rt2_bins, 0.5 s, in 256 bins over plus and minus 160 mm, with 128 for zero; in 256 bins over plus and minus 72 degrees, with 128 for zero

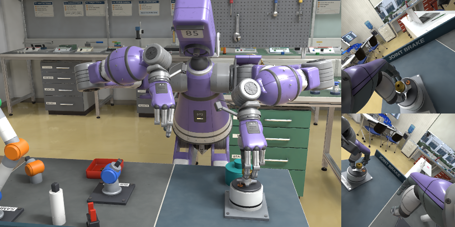R 546 -64 208, 0 0 -100, 97 25 0, 22, tips 15 21 124, 15 72 126, 6 43 74, -10 40 66. L 591 165 112, 0 -1 -100, -98 -21 0, 36, tips 14 -21 124, 24 -72 125, 7 -72 125, -10 -40 66. Base. Camera 1545 90 558, -95 -14 -29, -14 99 -1

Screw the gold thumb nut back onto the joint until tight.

0 128 128 128 128 128 128 199 128 128 128 128 128 128 128 128 128 128 128 128 128 128 128 129 128 234 159 128 128 128 128 128 128 128 128 128 128 128 128 128 128 128
